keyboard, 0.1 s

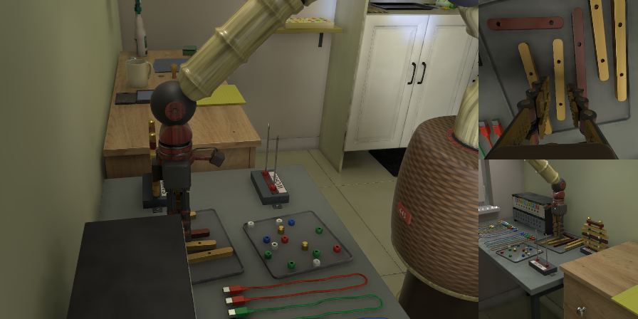R -110 542 718, 0 100 0, -15 0 99, 26. Base. Camera 1384, 1 46 89, 100 -3 0

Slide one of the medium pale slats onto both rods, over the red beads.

> w1
